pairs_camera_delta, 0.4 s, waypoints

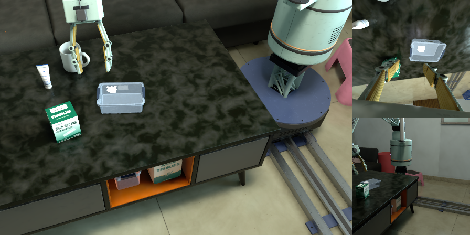R -302 -188 1371, 8 92 39, 100 -8 0, 90. Base. Camera 1117, 5 -65 -76

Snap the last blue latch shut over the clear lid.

done
